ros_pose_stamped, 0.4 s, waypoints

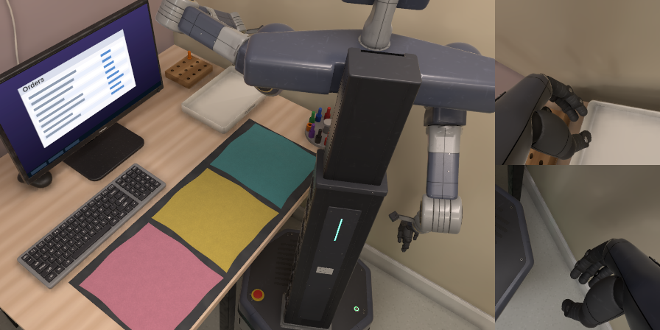R 62 -290 504, -30 0 -96, 96 0 -30, 30, tips 15 24 125, 21 69 125, 4 69 125, -12 70 122, -28 72 109. L 542 376 841, 1 -1 -100, -97 -25 -1, 19, tips 15 -30 124, 24 -63 125, 7 -64 126, -10 -40 66, -22 -40 59. Base. Camera -862 182 1843, 66 6 -74, 13 -99 4
right_pose: {position: {x: 0.0619, y: -0.2897, z: 0.5036}, orientation: {x: -0.698, y: -0.700, z: 0.104, w: 0.108}}
right_gripper: {position: 0.0298}
right_thumb: {thumb_x: 0.0152, thumb_y: 0.0243, thumb_z: 0.1246}
right_index: {index_x: 0.0208, index_y: 0.0690, index_z: 0.1255}
right_middle: {middle_x: 0.0043, middle_y: 0.0693, middle_z: 0.1252}
right_ring: {ring_x: -0.0121, ring_y: 0.0702, ring_z: 0.1216}
right_little: {little_x: -0.0275, little_y: 0.0721, little_z: 0.1094}
left_pose: {position: {x: 0.5420, y: 0.3764, z: 0.8406}, orientation: {x: -0.790, y: 0.612, z: -0.007, w: 0.002}}
left_gripper: {position: 0.0191}
left_thumb: {thumb_x: 0.0145, thumb_y: -0.0297, thumb_z: 0.1244}
left_index: {index_x: 0.0239, index_y: -0.0634, index_z: 0.1252}
left_middle: {middle_x: 0.0065, middle_y: -0.0642, middle_z: 0.1256}
left_ring: {ring_x: -0.0098, ring_y: -0.0400, ring_z: 0.0657}
left_little: {little_x: -0.0216, little_y: -0.0396, little_z: 0.0590}
base: {forward: 0.0000, left: 0.0000, turn_left: 0.000}

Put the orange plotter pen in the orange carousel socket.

right_pose: {position: {x: 0.0618, y: -0.2899, z: 0.5037}, orientation: {x: -0.698, y: -0.700, z: 0.104, w: 0.108}}
right_gripper: {position: 0.0295}
right_thumb: {thumb_x: 0.0153, thumb_y: 0.0243, thumb_z: 0.1246}
right_index: {index_x: 0.0208, index_y: 0.0686, index_z: 0.1253}
right_middle: {middle_x: 0.0043, middle_y: 0.0695, middle_z: 0.1257}
right_ring: {ring_x: -0.0122, ring_y: 0.0708, ring_z: 0.1216}
right_little: {little_x: -0.0270, little_y: 0.0725, little_z: 0.1094}
left_pose: {position: {x: 0.6137, y: 0.5201, z: 0.8300}, orientation: {x: -0.877, y: 0.481, z: 0.001, w: -0.001}}
left_gripper: {position: 0.0195}
left_thumb: {thumb_x: 0.0146, thumb_y: -0.0295, thumb_z: 0.1244}
left_index: {index_x: 0.0238, index_y: -0.0634, index_z: 0.1252}
left_middle: {middle_x: 0.0063, middle_y: -0.0644, middle_z: 0.1256}
left_ring: {ring_x: -0.0098, ring_y: -0.0399, ring_z: 0.0657}
left_little: {little_x: -0.0210, little_y: -0.0397, little_z: 0.0585}
